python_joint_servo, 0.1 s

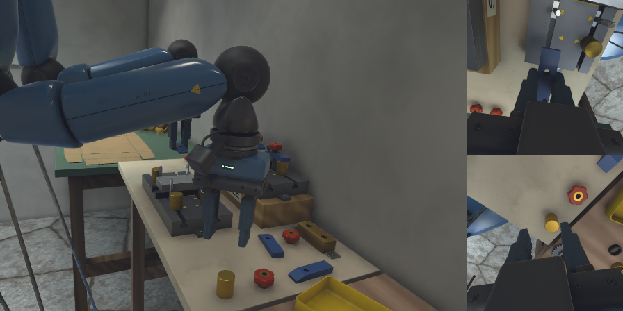R joints 19 -10 117 0 -107 -67, 350 -308 806, 0 1 -100, 74 -67 -1, 42. L joints -17 0 111 -1 -111 -73, 412 118 827, 0 1 -100, -100 0 0, 22. Torso joints 671. Base. Camera 142 -702 1046, 45 85 -27, 89 -45 8
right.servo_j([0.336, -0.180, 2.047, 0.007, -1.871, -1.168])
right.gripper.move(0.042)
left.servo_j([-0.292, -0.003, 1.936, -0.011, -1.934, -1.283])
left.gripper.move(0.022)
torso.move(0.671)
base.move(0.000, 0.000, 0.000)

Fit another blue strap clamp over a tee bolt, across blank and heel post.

right.servo_j([0.388, -0.188, 1.978, -0.004, -1.788, -1.174])
left.servo_j([-0.435, -0.070, 2.003, -0.002, -1.937, -1.143])
left.gripper.move(0.000)
